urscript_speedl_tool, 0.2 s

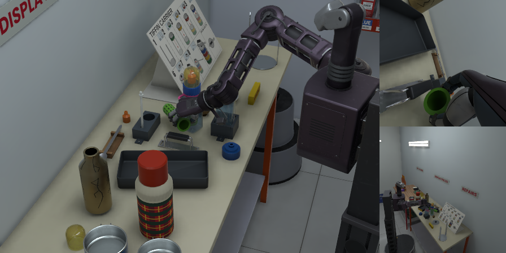R -36 1100 1496, -21 89 41, -97 -16 -15, 34, tips 12 16 104, 20 61 105, 5 64 105, -8 33 49, -17 33 44. Base. Camera 2030, -1 60 80, 100 1 0

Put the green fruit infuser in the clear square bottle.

speedl(in_tool([0.004, 0.004, -0.009, 0.00, 0.00, 0.00]), a=5)
rq_move(196)
set_thumb([0.000, 0.000, 0.000])
set_index([0.000, 0.000, 0.000])
set_middle([0.000, 0.000, 0.000])
set_ring([0.000, 0.000, 0.000])
set_little([-0.002, 0.005, -0.003])
set_base([0.000, 0.000, 0.00])
